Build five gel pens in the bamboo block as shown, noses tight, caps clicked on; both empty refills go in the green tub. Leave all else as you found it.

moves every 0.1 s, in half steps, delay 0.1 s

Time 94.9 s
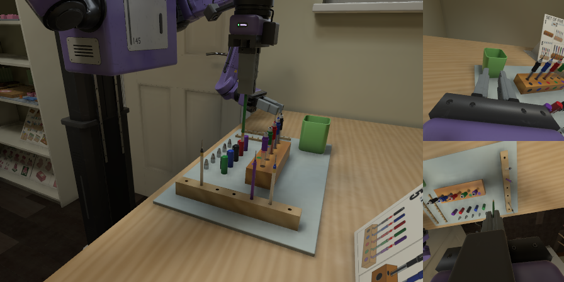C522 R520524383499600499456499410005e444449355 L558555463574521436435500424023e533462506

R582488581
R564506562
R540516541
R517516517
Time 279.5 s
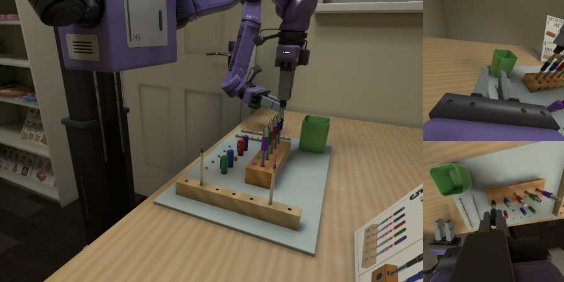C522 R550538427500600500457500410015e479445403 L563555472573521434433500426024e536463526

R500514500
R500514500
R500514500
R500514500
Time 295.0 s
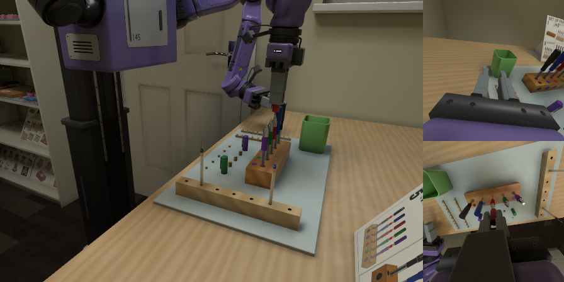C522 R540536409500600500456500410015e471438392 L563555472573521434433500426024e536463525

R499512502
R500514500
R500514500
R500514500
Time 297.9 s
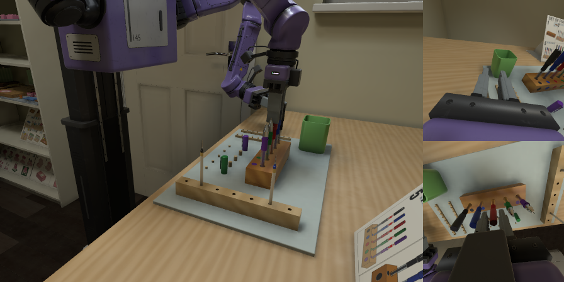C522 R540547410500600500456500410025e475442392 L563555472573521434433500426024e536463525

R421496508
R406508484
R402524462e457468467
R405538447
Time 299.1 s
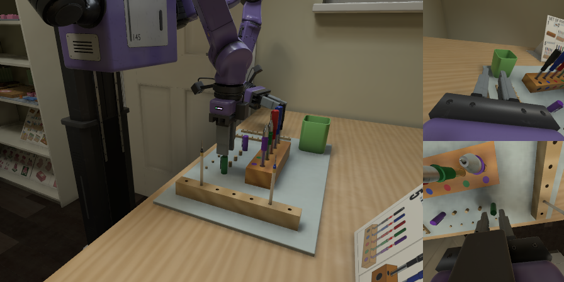C522 R511566401500600500456500410025e470438388 L563555472573521435433500426024e536463525

R499500502
hold
R502504501
R501518498
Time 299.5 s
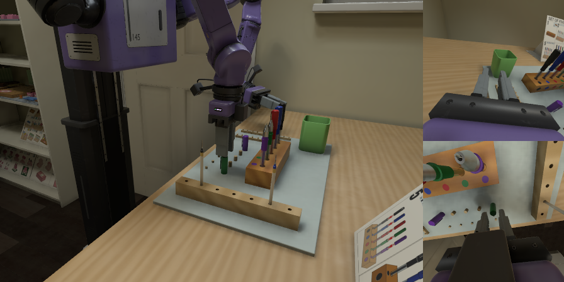C522 R510566401500600500456500410025e470439388 L563555472573520434433500426024e536463525

R501534498
R500546500
R502544501
R500530500
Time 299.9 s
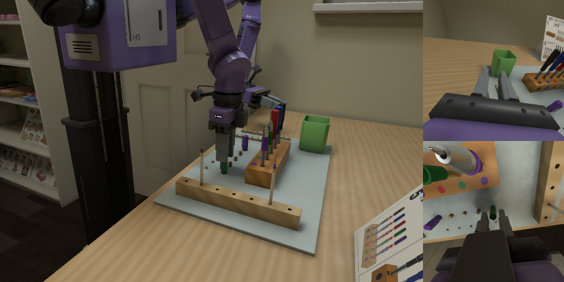C522 R511571401500600500456500410025e473442389 L562555472573521435433500426024e536463525

hold
hold
R499500502500500500475
hold
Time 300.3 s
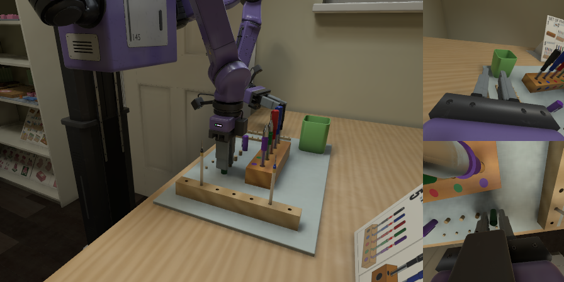C522 R511574401500600500456500410025e475444390 L563555472573521434433500426024e536463525

R500500500
hold
hold
hold
hold
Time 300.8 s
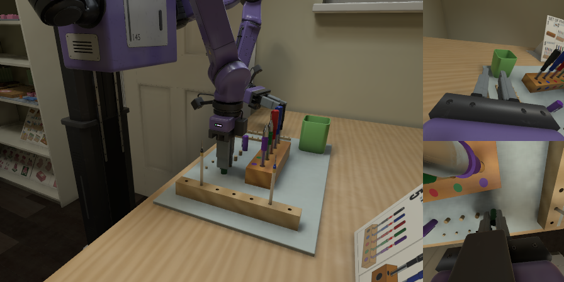C522 R511574401500600500456500410015e475445390 L563555472573520434433500426024e536463525

R500478500
R500452500e470468486
R500414500e448444480
R500388503e431434476
R508370503
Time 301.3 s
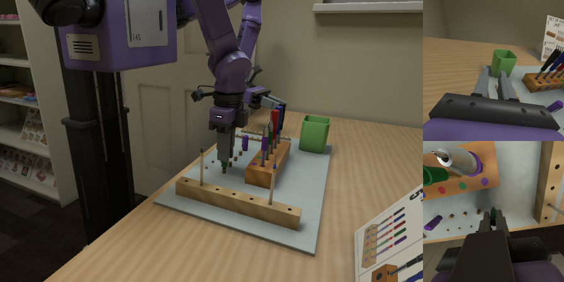C522 R511568401500600500456500410015e471440388 L563555472573521434433500426024e536463525

R518370506
R547382509
R577402513
R603432507
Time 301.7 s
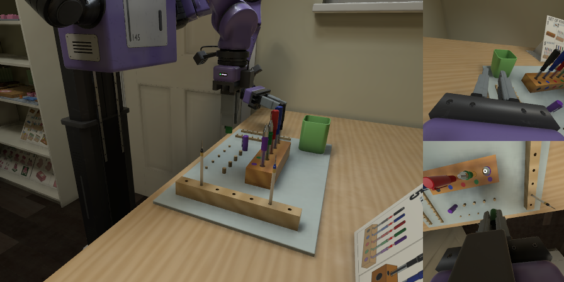C522 R514545402500600500456500410015e459429386 L562555472573520434433500426024e536463525

R612460498e545536503
R595486487
R568500480
R536504484
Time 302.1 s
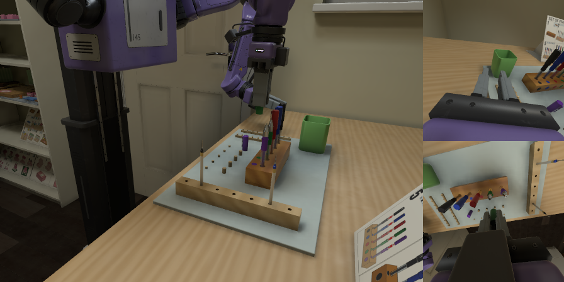C522 R532536402499600500456500410015e465433386 L563555472573521435433500426024e536463526

R514502490500500497500
R503500500
hold
hold
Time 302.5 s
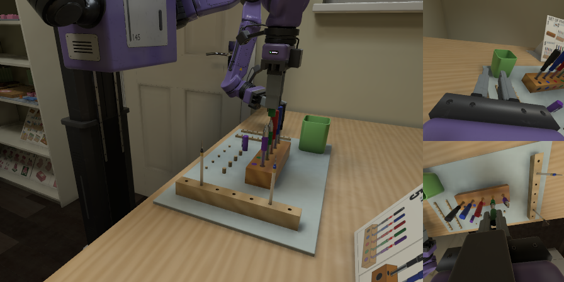C522 R536536400500600500456500410015e467436386 L563555472573520434433500426024e536463525

hold
R500502500
R500506503
R500510503
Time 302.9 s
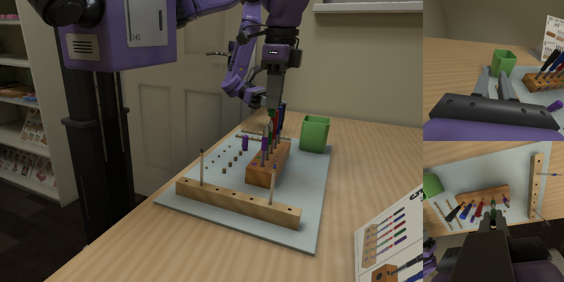C522 R536536400500600500456500410015e467436386 L563555472573521434433500426024e536463525

R500512503
R500512500
R500514500
R500514500
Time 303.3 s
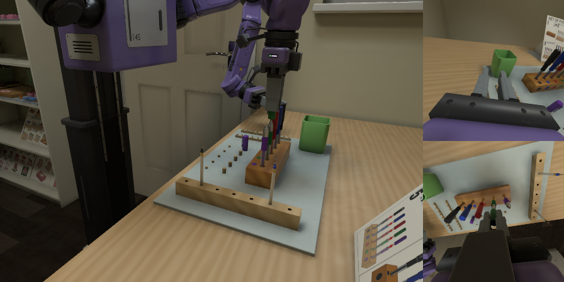C522 R537538401500600500456500410015e468437386 L563555472573521434433500426024e536463525

R500514500
R500514500
R500514500
R500514500
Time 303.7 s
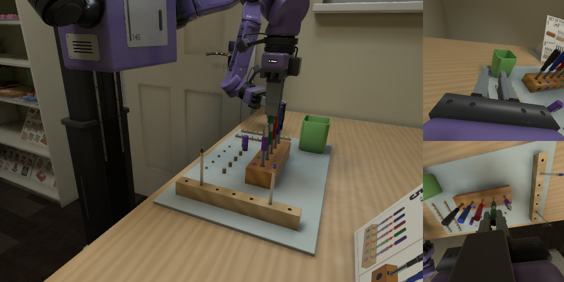C522 R537541401500600500456500410015e469438387 L563555472573520434433500426024e536463525

R500514500
R500514500
R500514500
R500514500
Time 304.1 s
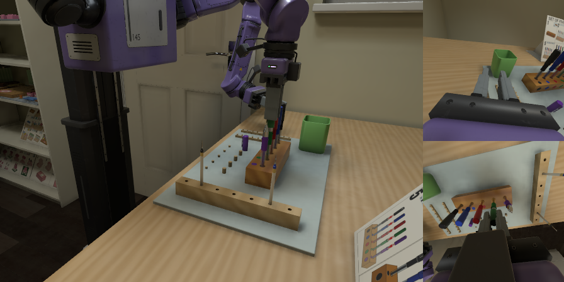C522 R537543401500600500456500410015e470439387 L563555472573520434433500426024e536463525

R500514500
R498512499
R498512499
R497514500
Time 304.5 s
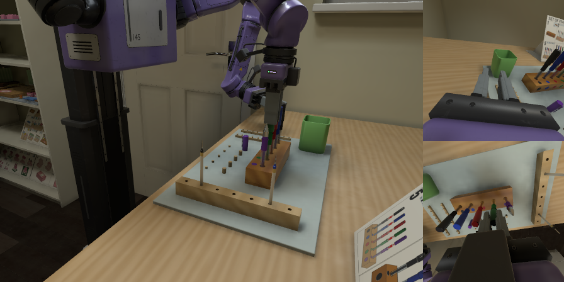C522 R537546401500600500456500410015e471440387 L563555472573520434433500426024e536463525

R499514502
R499516502
R500518500
hold
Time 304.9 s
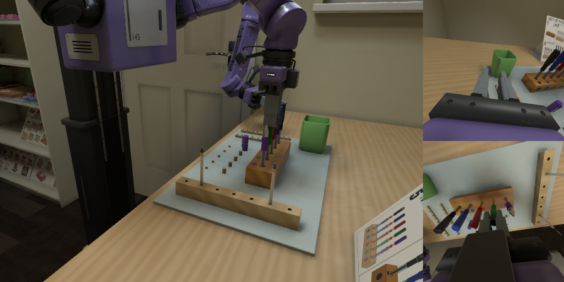C522 R536547401501600500456500410015e472441387 L562555472573520434433500426024e536463525

hold
R500516500
R500508500
R500502500500500500510
hold
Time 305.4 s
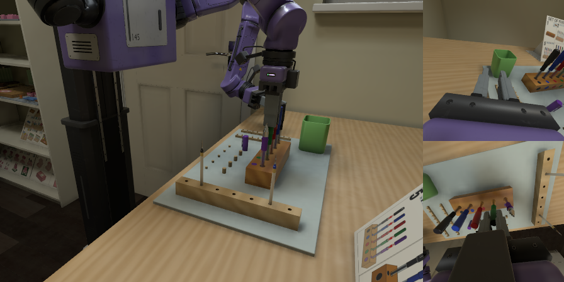C522 R536547401500600500456500410015e472441387 L562555472573520434433500426024e536463525

hold
hold
R496498502
R481494509
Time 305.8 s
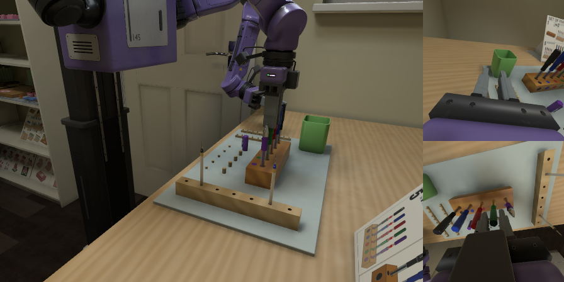C522 R537547401500600499456500410025e472441387 L563555472573521434433500426024e536463525

R465490522
R451492548e481470513
R451498576
R466510603502500501500
